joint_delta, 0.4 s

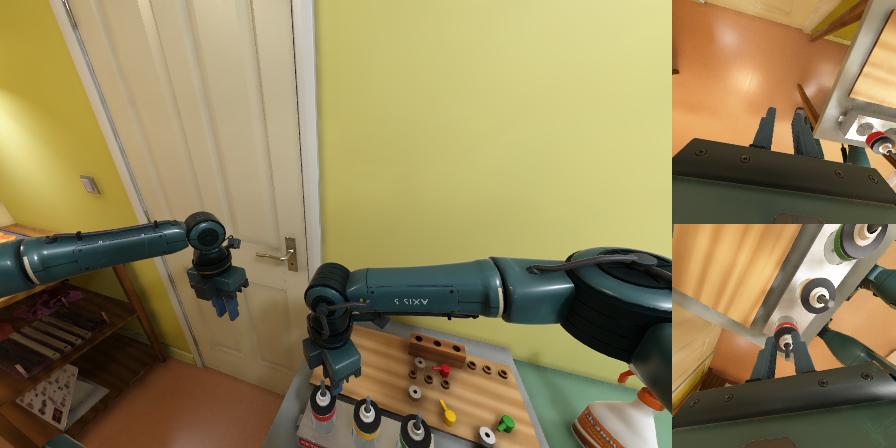R joints 96 -6 -102 90 -84 77 -41, 356 113 158, 1 -1 -100, -71 -71 0, 22. L joints 108 77 -111 111 92 -85 33, 401 380 191, 1 0 -100, 0 -100 0, 24. Torso joints 329. Base. Camera 117 29 587, 86 28 -42, 31 -95 0

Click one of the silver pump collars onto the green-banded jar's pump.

R462600467467475473133512 L499500499500499502500500 T501 B500500500
